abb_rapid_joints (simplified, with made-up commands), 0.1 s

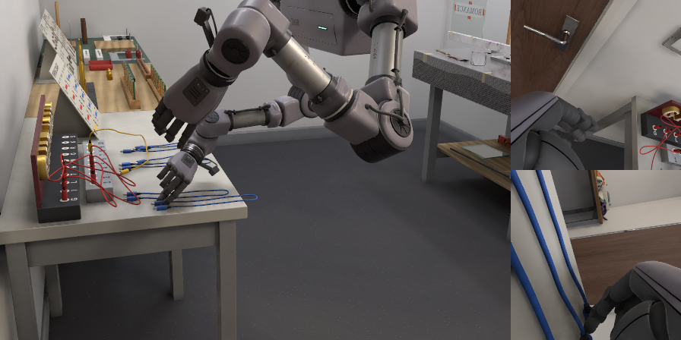R joints -21 1 111 55 -42 -111, 410 -165 13, 73 -3 -68, 26 93 24, 7, tips 11 32 123, 22 64 126, 5 43 74, -11 40 66, -27 38 60. L joints 29 38 112 84 -100 69, 498 250 368, -33 -83 -46, -84 3 55, 96, tips 15 12 123, 26 -105 124, 5 -106 125, -16 -106 122, -40 -102 103. Torso joints 586. Base. Camera 905 1316 648, -43 -84 -34, -89 46 0
T_ROB_R: MoveAbsJ [-21.5,0.6,110.6,54.9,-41.6,-111.1], v10, fine, tool0;
T_ROB_R: g_MoveTo 7.1;
T_ROB_R: Set_thumb [11.3,31.7,123.3];
T_ROB_R: Set_index [22.0,64.2,125.5];
T_ROB_R: Set_middle [5.0,43.3,73.8];
T_ROB_R: Set_ring [-11.3,39.9,65.6];
T_ROB_R: Set_little [-27.0,37.5,59.8];
T_ROB_L: MoveAbsJ [29.2,37.7,111.5,84.0,-100.3,68.8], v10, fine, tool0;
T_ROB_L: g_MoveTo 96.0;
T_ROB_L: Set_thumb [15.0,12.0,123.1];
T_ROB_L: Set_index [25.9,-105.4,124.4];
T_ROB_L: Set_middle [5.0,-106.2,125.3];
T_ROB_L: Set_ring [-16.1,-106.3,121.7];
T_ROB_L: Set_little [-39.7,-102.1,103.2];
Set_torso [586.0];
Set_base [0.0,0.0,0.0];

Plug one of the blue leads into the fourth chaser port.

T_ROB_R: MoveAbsJ [-21.1,0.8,109.7,55.6,-41.6,-111.5], v40, fine, tool0;
T_ROB_R: g_MoveTo 3.0;
T_ROB_R: Set_thumb [15.3,33.7,124.3];
T_ROB_R: Set_index [22.0,59.2,125.5];
T_ROB_R: Set_middle [5.0,43.1,73.5];
T_ROB_R: Set_ring [-11.5,39.7,65.8];
T_ROB_R: Set_little [-27.4,37.7,59.2];
T_ROB_L: MoveAbsJ [29.3,37.8,111.5,84.1,-100.4,68.8], v10, fine, tool0;
Set_base [0.0,-0.2,0.0];
